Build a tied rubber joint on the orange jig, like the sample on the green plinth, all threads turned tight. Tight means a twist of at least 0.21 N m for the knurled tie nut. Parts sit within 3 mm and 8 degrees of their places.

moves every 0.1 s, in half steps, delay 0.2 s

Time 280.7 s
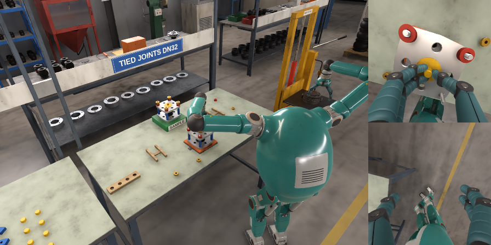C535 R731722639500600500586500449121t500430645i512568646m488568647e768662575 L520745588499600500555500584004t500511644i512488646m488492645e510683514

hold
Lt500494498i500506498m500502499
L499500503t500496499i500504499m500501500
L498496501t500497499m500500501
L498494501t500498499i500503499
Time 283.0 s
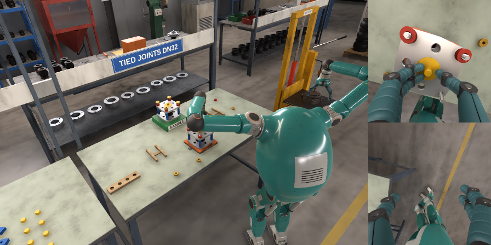C535 R730721640500600500586500449121t500430645i512568646m488568647e768662575 L519744588499600501555500584023t500521646i512480647m488481647e510682514

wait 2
L500478500
L500458500
L500456500
L500464500
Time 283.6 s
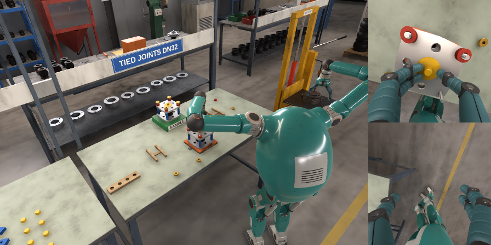C535 R730721640500600500586500449121t500430645i512568646m488568647e768662575 L519742588499600501555500584026t500522646i512479646m488479647e510682514

L500480500
hold
L500500500
hold
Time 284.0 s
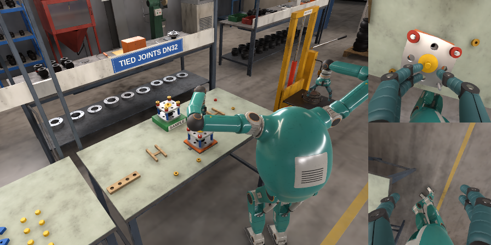C535 R731721640500600500586500449121t500430645i512568646m488568647e768662575 L519734588499600501555500584026t500522646i512479646m488479647e510682514

hold
B506496494
B517489485
B530481474
B540474466
B547469460
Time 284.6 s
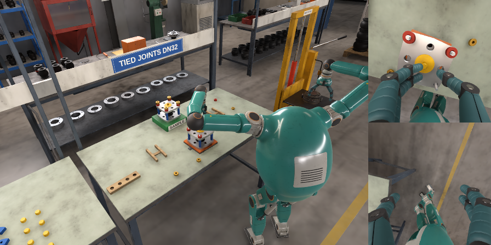C535 R733721640500600501585500448121t500430645i512568646m488568647e770662576 L521734593500600501556499583027t500522646i512479646m488479647e511682520

B550467456
B550467455
B547469458
B541473464
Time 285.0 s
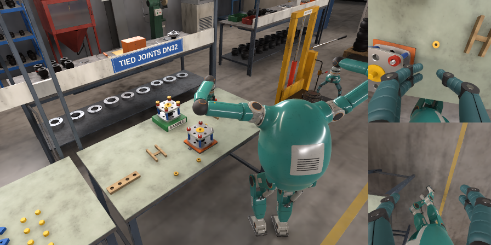C535 R755721651500600500579500438121t500430645i512568646m488568647e784662582 L539734629499600501566500576027t500522646i512479646m488479647e520682557

B532479472
B521486481
B509494491
hold
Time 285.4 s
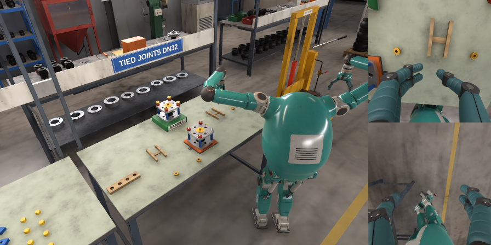C535 R777722659500600500571500430121t500430645i512568646m488568647e797662586 L560734661499600500573500568027t500522646i512479646m488479647e533682590

hold
hold
hold
hold
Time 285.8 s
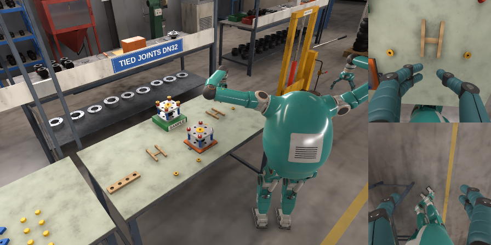C535 R780721658500600500570500429121t500430645i512568646m488568647e799662586 L562734664499600501574500567027t500522646i512479646m488479647e534682595

hold
hold
hold
hold
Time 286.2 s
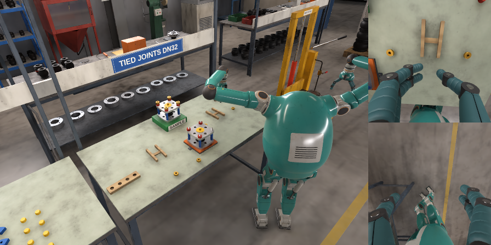C535 R780722659500600500570500429121t500430645i512568646m488568647e799662586 L563734664499600501574500567027t500522646i512479646m488479647e534682594

L501512527500496500500t500503500i500497500m500497500
L501524555500492500500t500507500i500493500m500493500
L502536581500488500500
L502546599500484500500
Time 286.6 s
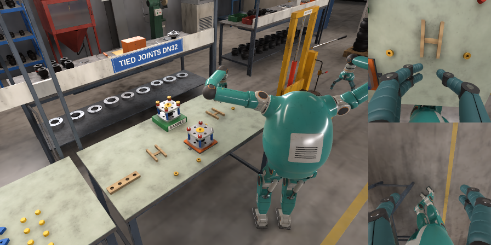C535 R780721659500600500570500429121t500430645i512568646m488568647e799662586 L563735666500600501574500568027t500523646i512479646m488478647e535681596

L504550610500482500500
L505550612500482500500
L504550610502482499500e539502604
L502550611502482499500
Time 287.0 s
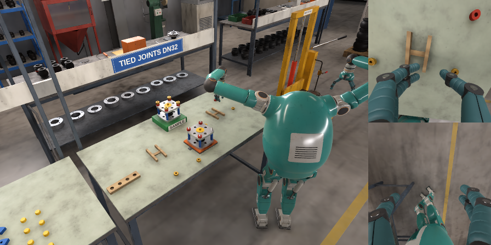C535 R780721659500600500570500429121t500430645i512568646m488568647e799662586 L563744686500600500566500575040t500529646i512472646m488472647e538679616

L502548611502482499500
L503550608501482502500
L503546604503482501500
L502540590502484499500
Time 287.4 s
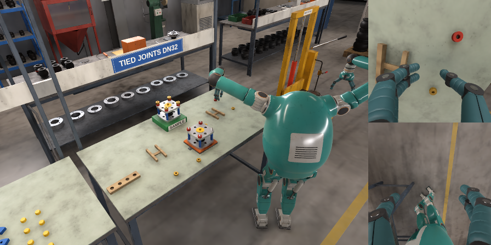C535 R780721659500600500570500429121t500430645i512568646m488568647e799662586 L564755710500600499555500583040t500529646i512472646m488472647e548681639

L502528565502490499500
L503518542503494501500
L498508522501496502500
L499504510
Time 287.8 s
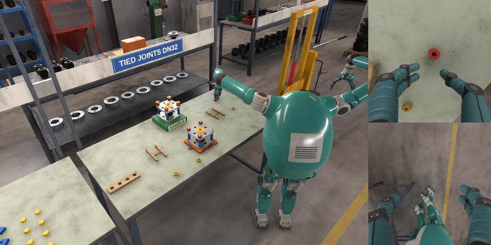C535 R780721659500600500570500429121t500430645i512568646m488568647e799662586 L565763729501600500546500589040t500529646i512472646m488472647e561690656

hold
hold
hold
L487510505
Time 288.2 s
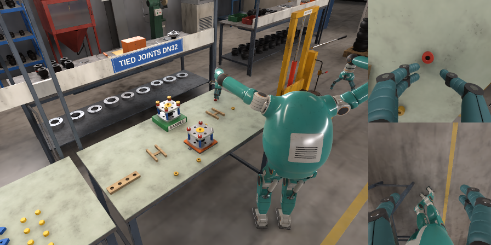C535 R780721659500600500570500429121t500430645i512568646m488568647e799662586 L565765732500600500544500590040t500529646i512472646m488472647e564692659

L474522510
L474530510
L482530508
L490526503
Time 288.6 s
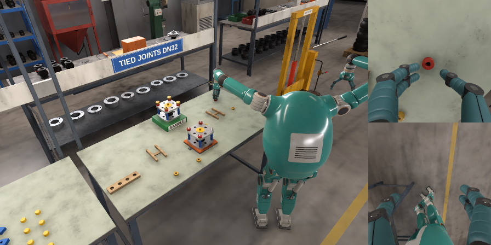C535 R780721659500600500570500429121t500430645i512568646m488568647e799662586 L561768733500600500544500590040t500529646i512472646m488472647e565694660

L497520499
L500510500
hold
hold
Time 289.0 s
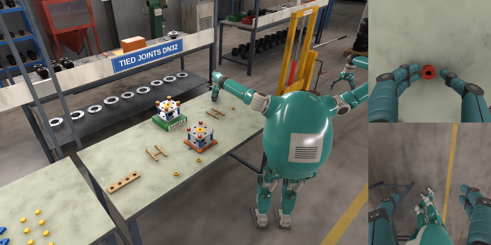C535 R780721659500600500570500429121t500430645i512568646m488568647e799662586 L559772734500600500544500590040t500529646i512472646m488472647e567699661

Lt500495500i500504500m500504500
Lt500489500i500511500m500511500
Lt500489497i500507498m500508498
Lt500476491i500518495m500519495
Lt500467482i500526489m500527489
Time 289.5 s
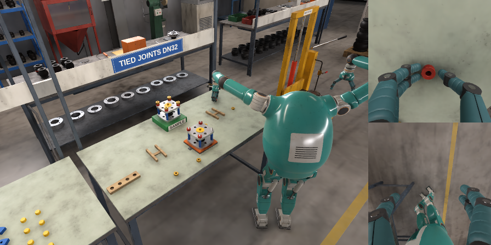C535 R780722659500600500570500429121t500430645i512568646m488568647e799662587 L559772734500600500544500590029t500523646i512477646m488477647e567699661

Lt500470484i500526490
hold
Lm500523490
Lt500473485
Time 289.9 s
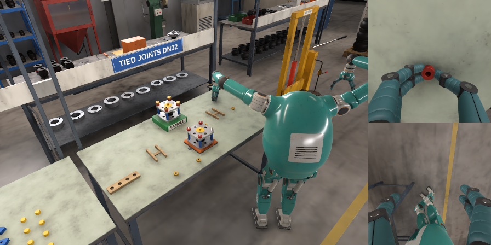C535 R780721659500600500570500429121t500430645i512568646m488568647e799662587 L559773734500600500544500590016t500515643i512482645m488483645e567699661

Lt500474486i500523490m500522491
hold
L500498500
L503476496t500475487i500522491m500521491
L507452487500502500500
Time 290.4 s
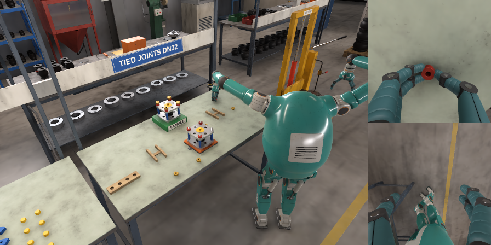C535 R780721659500600500570500429121t500430645i512568646m488568647e799662586 L559773734500600500544500590016t500515643i512483645m488483645e567699661

L519442464500506500500t500476488m500520492e462440460
L530444438500508500500i500521491e446430441
L540448419500510500500
L545450411499512498500
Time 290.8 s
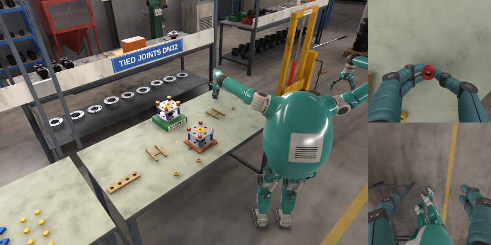C535 R780721659500600500570500429121t500430645i512568646m488568647e799662586 L561765730500600500546500589016t500516643i512483645m488483645e562691657

L547452408499514498500
L549452407499514498500t500477489
L548452405497514499500
L548452405497514499500
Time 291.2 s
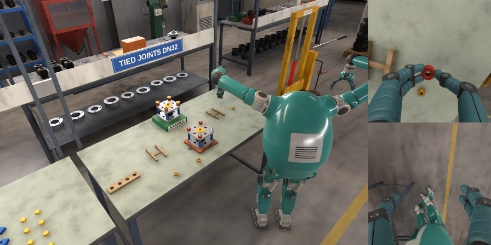C535 R780721659500600500570500429121t500430645i512568646m488568647e799662587 L570754712500600501553499584016t500516643i512483645m488483645e550680641

L549452407497514499500
L547452408497514499500t500477489i500520492m500518492
L542456415497512499500
L538460424499512498500t500478489i500519492
